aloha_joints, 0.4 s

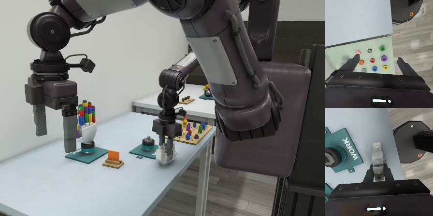R joints 121 49 -126 135 -68 6 105, 337 -187 57, 0 0 -100, -91 41 0, 25. L joints 160 43 -147 105 -81 43 -163, 443 310 270, 0 0 -100, -91 41 0, 110. Torso joints 626. Base. Camera 98 725 466, 27 -93 -24, -96 -29 5
[2.794, 0.753, -2.562, 1.834, -1.407, 0.749, -2.850, 1.00, 2.119, 0.862, -2.200, 2.364, -1.191, 0.105, 1.828, 0.23, 0.626, 0.000, 0.000, 0.000]

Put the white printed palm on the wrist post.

[2.795, 0.753, -2.562, 1.835, -1.408, 0.749, -2.850, 1.00, 2.181, 0.896, -2.169, 2.359, -1.242, 0.187, 1.772, 0.00, 0.626, 0.000, 0.000, 0.000]
